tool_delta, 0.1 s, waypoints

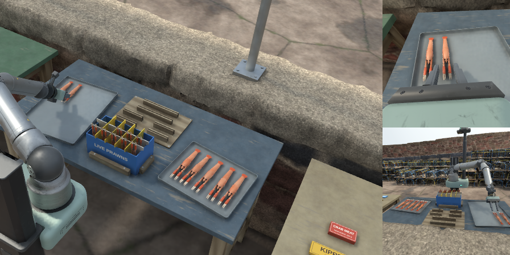R -492 1349 1663, 26 65 72, 94 0 -35, 36. Base. Camera 1401, 7 67 74, 99 -11 0

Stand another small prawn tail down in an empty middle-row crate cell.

R481500517 B500500500
